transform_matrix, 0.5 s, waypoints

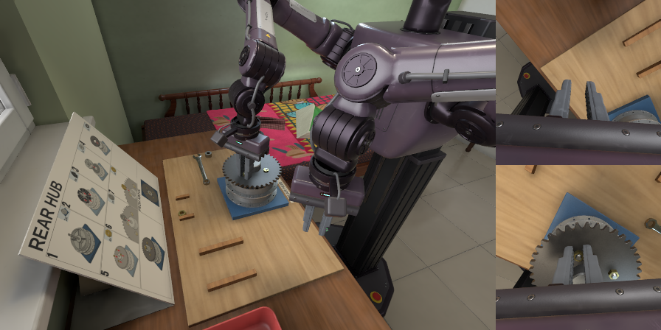R 457 -22 128, 0 0 -100, 58 -82 0, 12. L 399 217 168, 0 0 -100, 80 -60 0, 19. Base. Camera 633 459 552, -28 -74 -61, -94 34 2
right matrix: 0.818 0.576 0.001 0.457 0.576 -0.818 0.004 -0.022 0.003 -0.003 -1.000 0.128; gripper: 0.012
left matrix: 0.603 0.798 -0.001 0.399 0.798 -0.603 -0.002 0.217 -0.002 0.000 -1.000 0.168; gripper: 0.019
base: 0.000 0.000 0.000

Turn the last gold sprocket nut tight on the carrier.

right matrix: 0.997 -0.079 -0.001 0.458 -0.079 -0.997 0.001 -0.025 -0.001 -0.001 -1.000 0.128; gripper: 0.027
